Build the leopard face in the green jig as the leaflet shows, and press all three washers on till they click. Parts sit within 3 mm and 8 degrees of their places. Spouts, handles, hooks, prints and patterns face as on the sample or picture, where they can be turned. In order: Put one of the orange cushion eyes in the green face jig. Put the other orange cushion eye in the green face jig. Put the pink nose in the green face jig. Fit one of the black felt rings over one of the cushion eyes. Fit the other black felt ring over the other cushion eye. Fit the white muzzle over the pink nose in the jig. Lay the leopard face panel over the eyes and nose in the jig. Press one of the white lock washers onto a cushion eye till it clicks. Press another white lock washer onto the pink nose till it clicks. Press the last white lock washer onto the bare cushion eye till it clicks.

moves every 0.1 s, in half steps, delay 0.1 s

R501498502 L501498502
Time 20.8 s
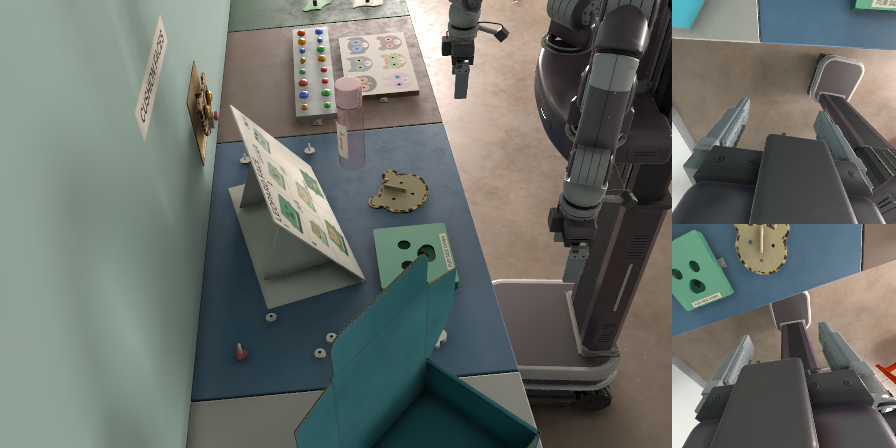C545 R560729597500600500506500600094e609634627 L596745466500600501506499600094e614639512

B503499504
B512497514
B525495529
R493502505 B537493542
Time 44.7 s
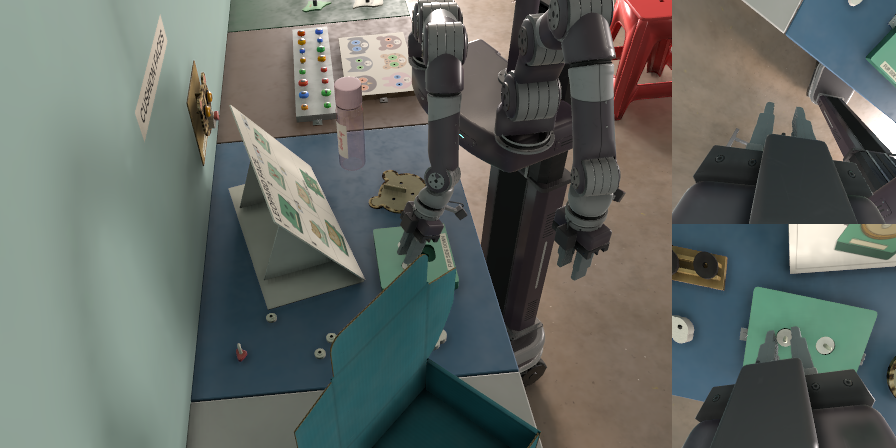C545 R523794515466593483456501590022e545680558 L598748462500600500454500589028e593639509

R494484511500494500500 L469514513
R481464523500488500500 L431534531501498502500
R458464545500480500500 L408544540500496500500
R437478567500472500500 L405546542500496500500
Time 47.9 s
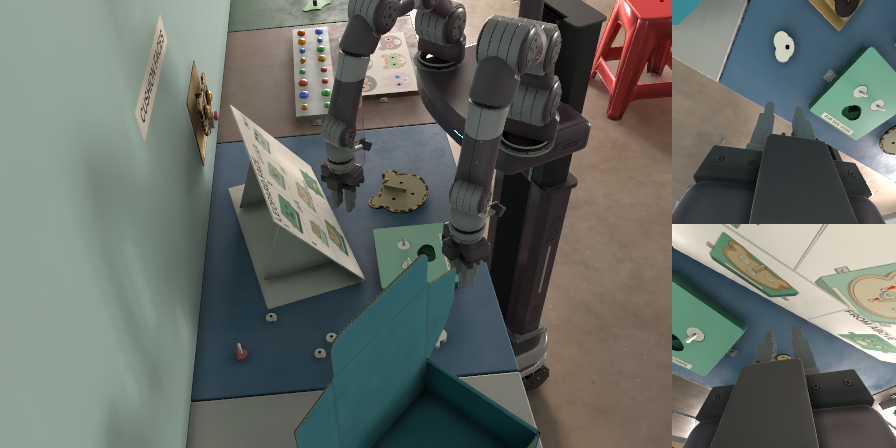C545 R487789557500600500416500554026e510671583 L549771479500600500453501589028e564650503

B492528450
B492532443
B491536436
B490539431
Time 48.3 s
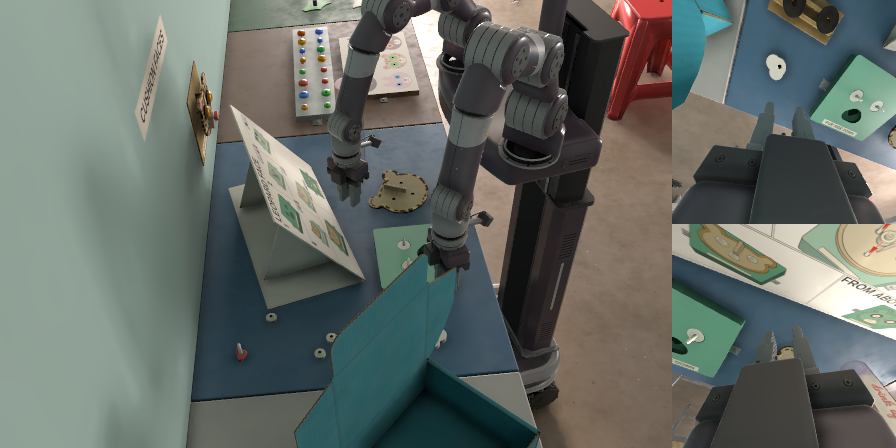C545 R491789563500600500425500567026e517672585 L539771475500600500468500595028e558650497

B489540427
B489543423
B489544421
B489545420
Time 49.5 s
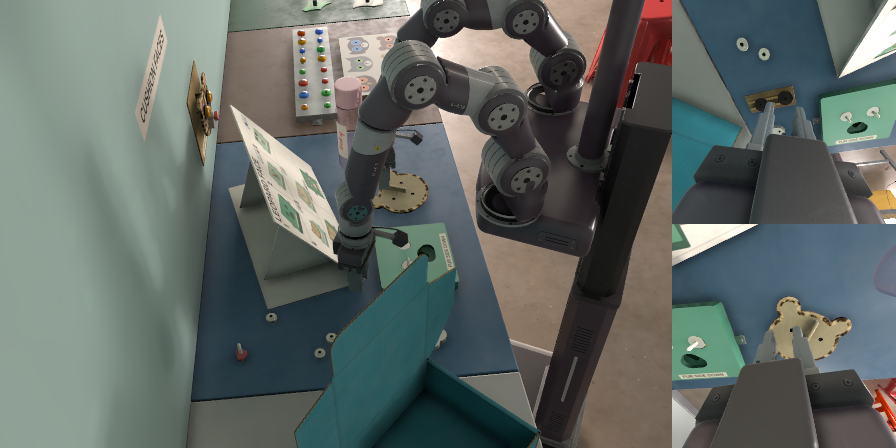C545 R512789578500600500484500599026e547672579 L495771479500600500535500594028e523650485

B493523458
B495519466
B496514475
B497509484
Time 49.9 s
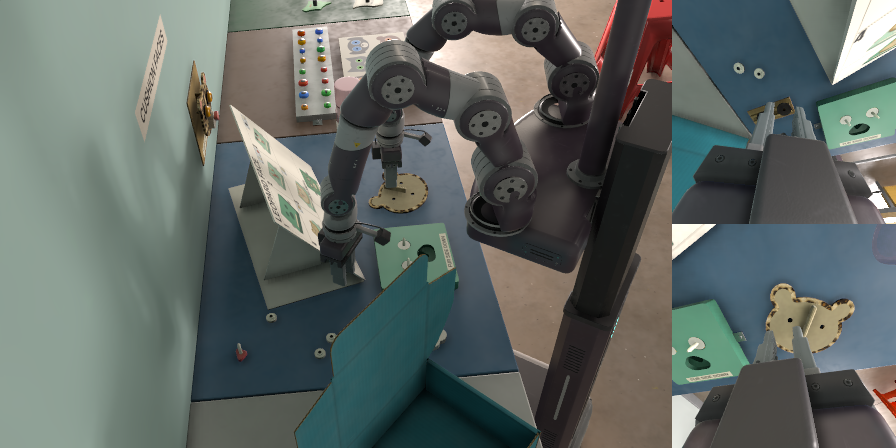C545 R517789579500600500496500600026e552672575 L488771483500600500546500589028e516650485

B499504493
hold
hold
hold
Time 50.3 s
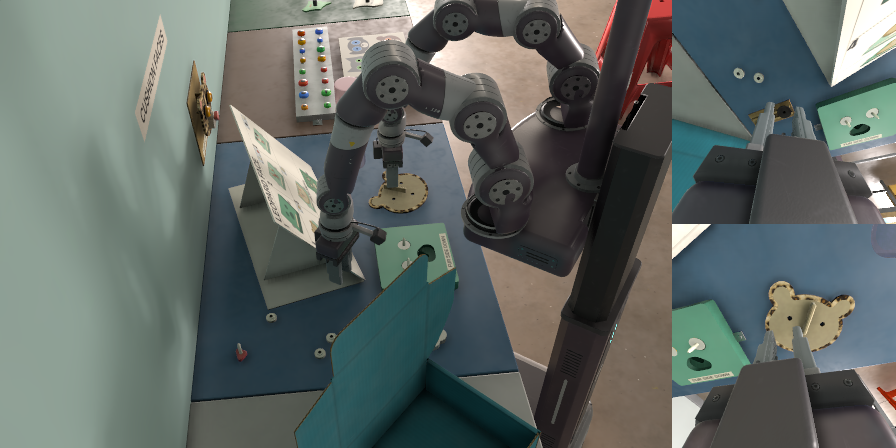C545 R518789579500600500498500600026e553672575 L486771484500600500548500588028e514650486

hold
hold
L486504493500488500500
L465512484500472500500
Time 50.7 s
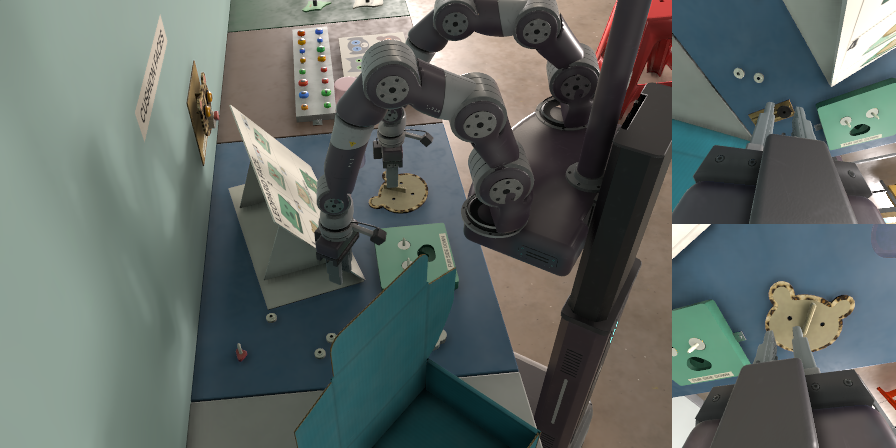C545 R518789579500600500498500600026e553672574 L486771484500600500548500588028e514650485

L439520473500454500500
L419526466501440502500
L412530461501434502500
L410530460501432502500
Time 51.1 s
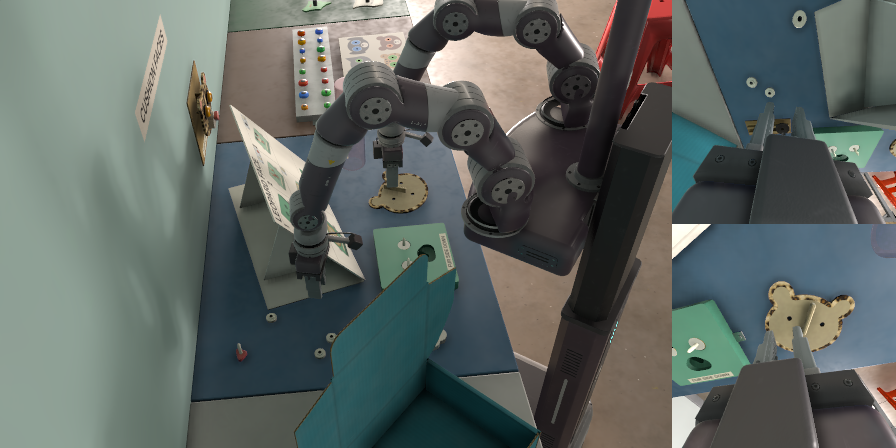C545 R518789579500600500498500600026e553672574 L471777477500600500511500599028e506657482

L412530461499432503500
L412530461499434503500
L410530461499434503500
L410528461499432503500
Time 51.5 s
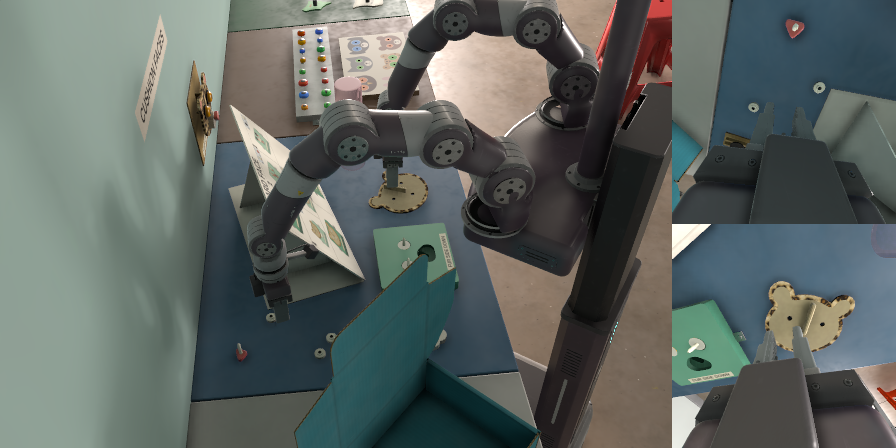C545 R518789579500600500498500600026e553671574 L451784468501600501461500592028e496671476

L410528461499434503500
L416526464499438503500
L436520470499452503500
L459510480499468503500
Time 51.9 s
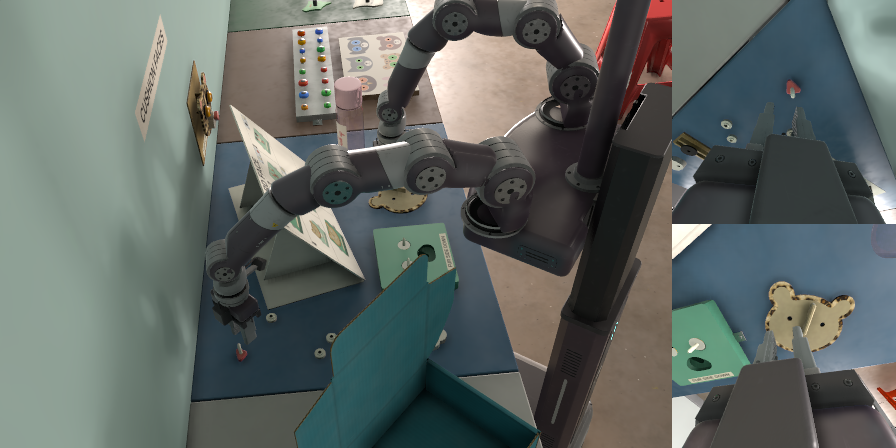C545 R518789579500600500498500600026e553671574 L432790460501600500423501564028e488691472

L482502492499484503500
L496498500
hold
L503498501501500502500
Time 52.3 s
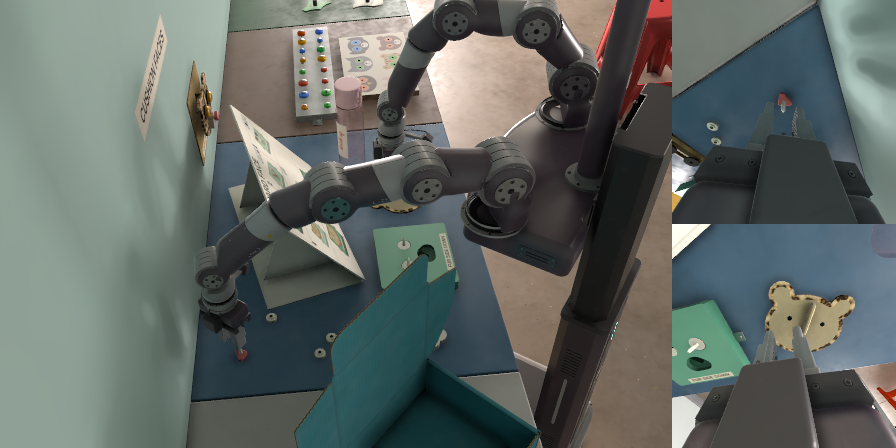C545 R518789579500600500498500600026e553671575 L428792458500600500417500556028e487700471

L503498501
hold
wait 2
L505496502
L505494502
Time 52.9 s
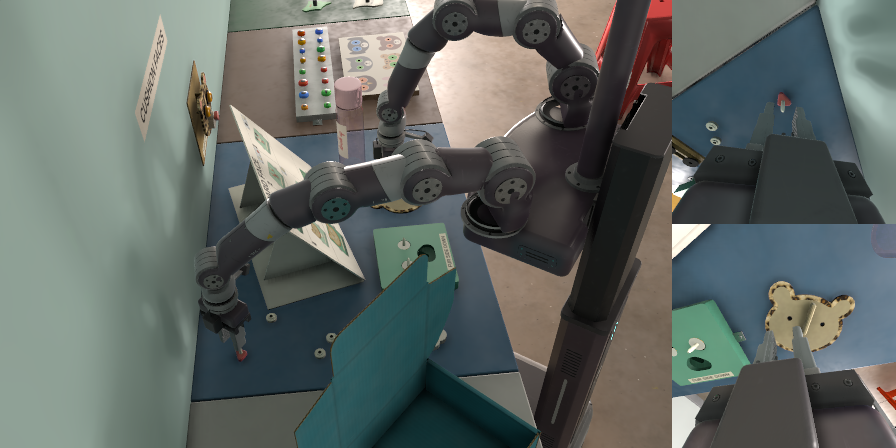C545 R518789579500600500498500600026e553671574 L428792458500600500417500556028e487699471

hold
hold
L504498500
hold
L504512500
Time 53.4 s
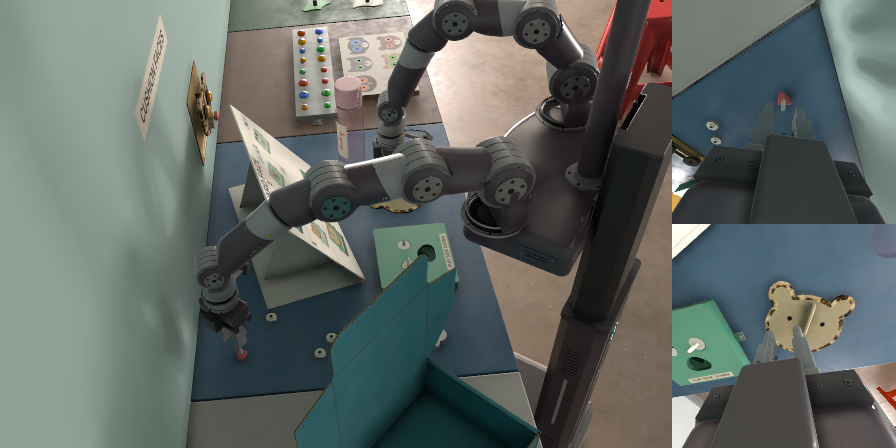C545 R518789579500600500498500600026e553671574 L428791458500600500417500556028e487699471

L506540504
L506548504
L505534502
L503518501
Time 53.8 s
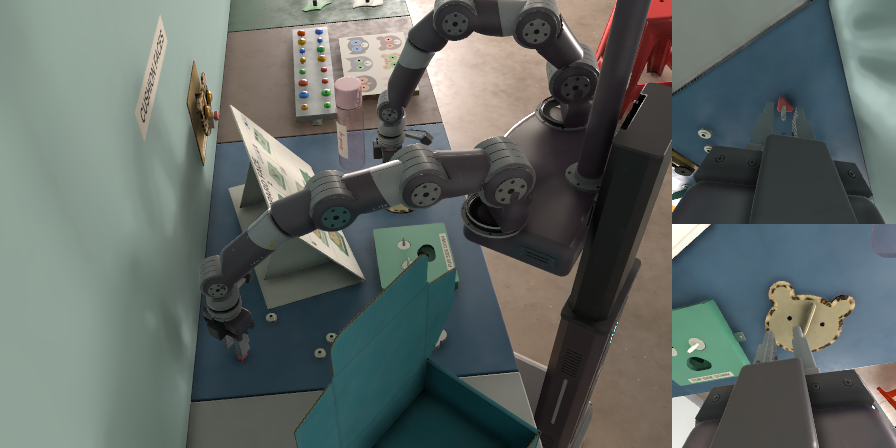C545 R518789579500600500498500600026e553671574 L429799459500600500417500556028e486705471

L503510501
L504506500
hold
hold
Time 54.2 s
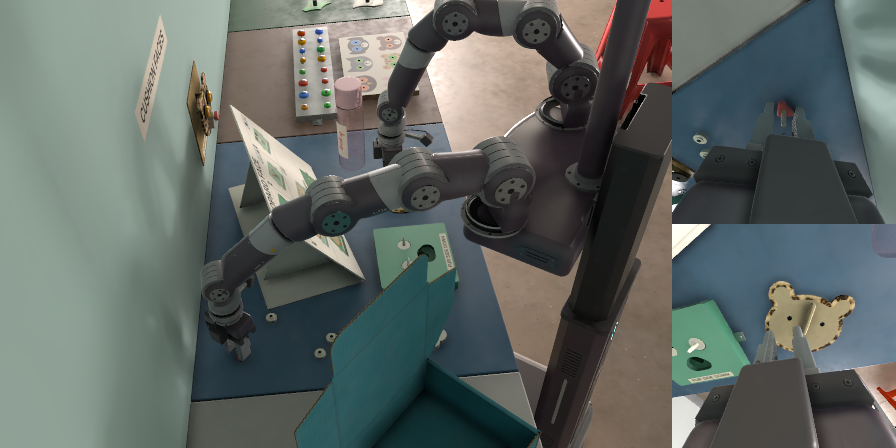C545 R518789579500600500498500600026e553671574 L429802459500600500417500556028e486708471

L503496501500500500472
hold
hold
hold
hold
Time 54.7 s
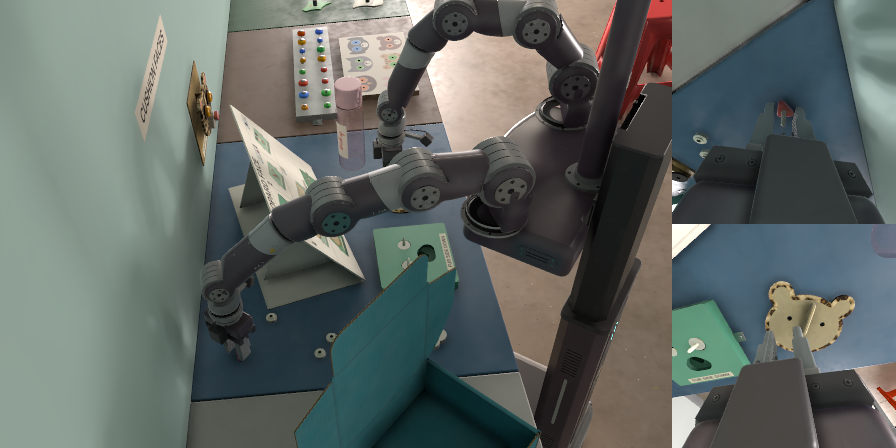C545 R518789579500600500498500600026e553671574 L428802459500600500417500556028e486708471

hold
hold
hold
L507482501
L517466504498502501500
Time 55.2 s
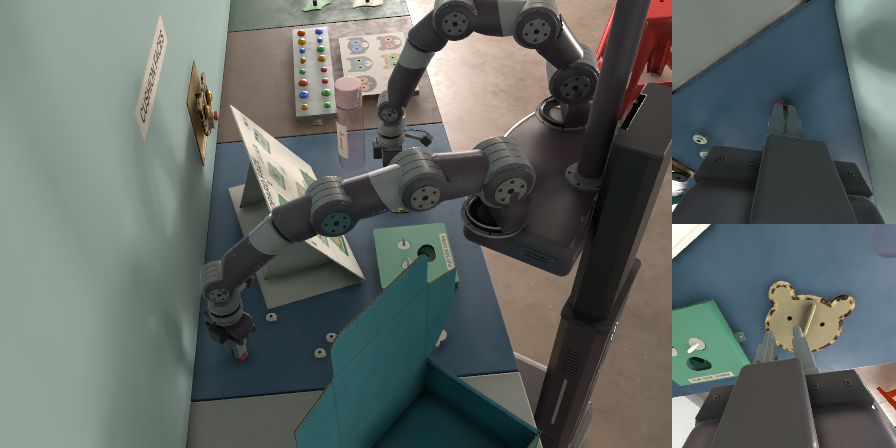C545 R518789579500600500498500600026e553671574 L429802459500600500417500556005e486708471

L546462511498506501500
L582468520500510500500
L602476527502510499500
L608482531501510497500
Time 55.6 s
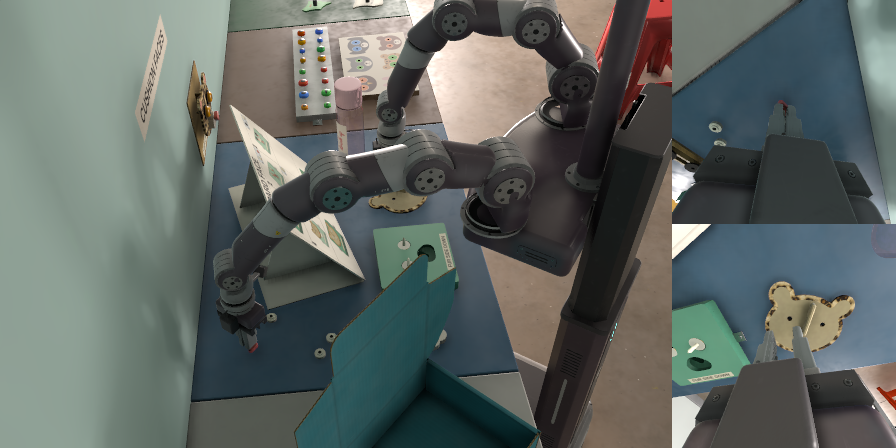C545 R518789579500600500498500600026e553671574 L438796461499600500419499559005e489691472

L607486538501510497500
L603490546501510497500
L602490553499510498500
L599490556499508498500
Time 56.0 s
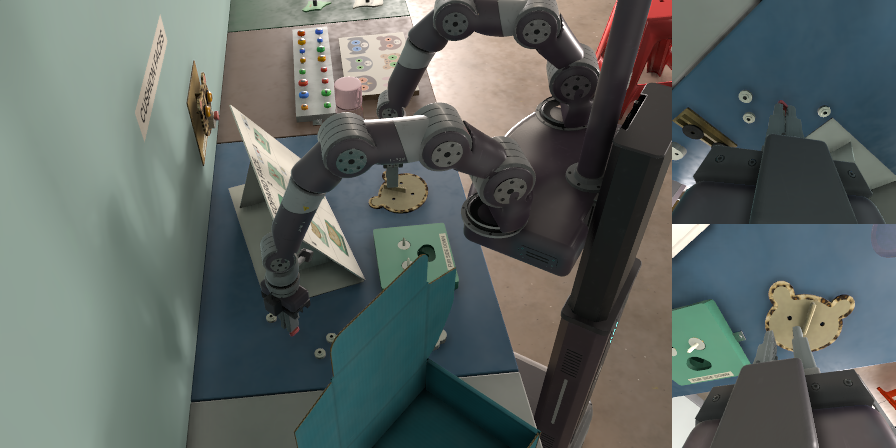C545 R518789579500600500498500600026e553672574 L460793469499600500424499565005e496675476

L597490562501508497500
L594492565501508497500
L592492566502506499500
L590492566502506499500
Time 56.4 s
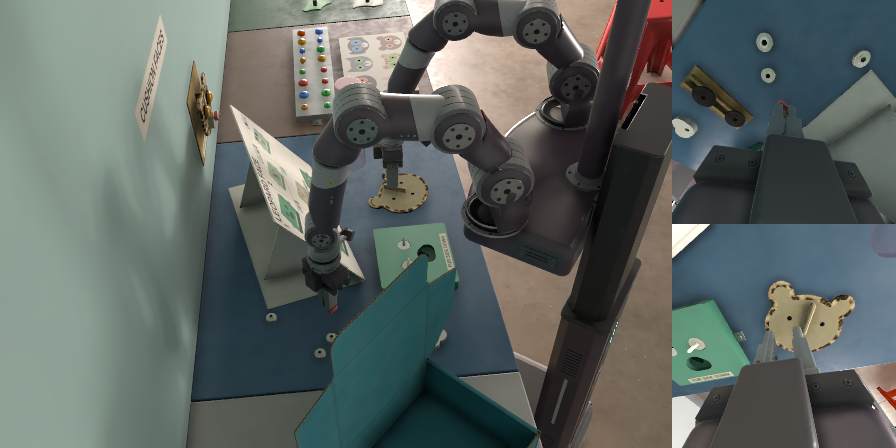C545 R518789579500600500498500600026e553672574 L481791483499600499428500570005e502667484

L591492568
Re502500499 L592492570501504497500e519486566
L591490568499506498500
L589490569
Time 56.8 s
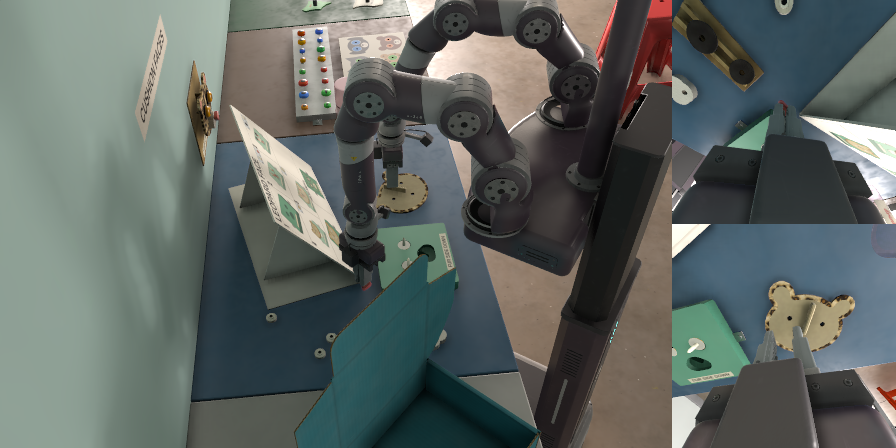C545 R518788579500600500498500600026e553672574 L500790498500600500431500572005e507663497

L589490569502502499500
L589490569502502499500
L587490570
L583490565504502498500
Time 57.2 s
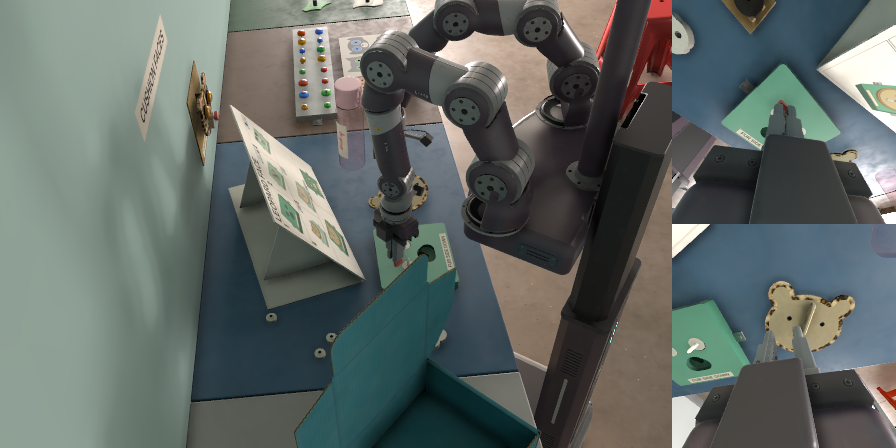C545 R518789579500600500498500600026e553672574 L519788513499600499432500574005e517661515

L565492551
L542496533
L520498516
L507498506
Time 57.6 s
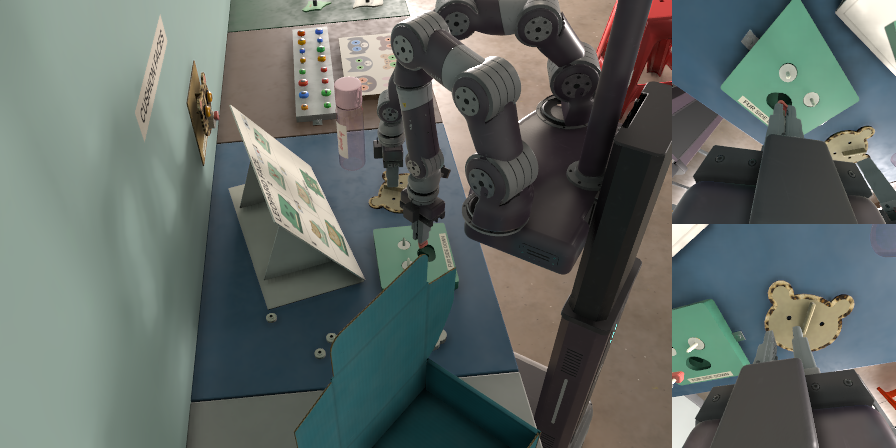C545 R518789579500600500498500600026e553672574 L533786524499600500433500574005e530659528

hold
hold
hold
hold
L500500500
